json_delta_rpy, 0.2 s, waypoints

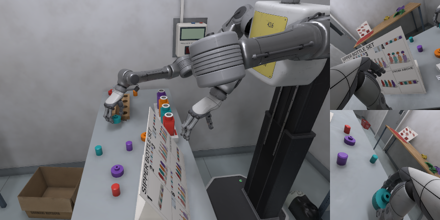R 753 -202 70, 0 0 -100, 77 64 0, 45, tips 14 20 134, 26 80 136, 7 81 135, -11 45 64. L 403 140 207, 0 0 -100, -94 -34 0, 104, tips 9 10 133, 25 -112 135, 6 -113 135, -11 -113 131. Base. Camera 623 790 696, -12 -85 -51, -99 14 1

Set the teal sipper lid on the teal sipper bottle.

{"right": {"position": {"x": -1.8, "y": -0.3, "z": 1.7}, "rotation": {"roll": 0.0, "pitch": 0.1, "yaw": 0.5}, "grip": 0.28, "thumb": {"thumb_x": 1.0, "thumb_y": 17.2, "thumb_z": -3.1}, "index": {"index_x": -1.2, "index_y": -9.1, "index_z": -1.4}, "middle": {"middle_x": -0.2, "middle_y": -9.3, "middle_z": -2.2}, "ring": {"ring_x": 0.0, "ring_y": 1.0, "ring_z": -3.0}}, "left": {"position": {"x": -0.1, "y": 0.0, "z": 0.1}, "thumb": {"thumb_x": 0.0, "thumb_y": -0.1, "thumb_z": 0.0}, "middle": {"middle_x": 0.0, "middle_y": 0.1, "middle_z": 0.0}, "ring": {"ring_x": -0.1, "ring_y": 0.0, "ring_z": 0.0}}, "base": {"forward": 0.0, "left": 0.1, "turn_left": 0.0}}
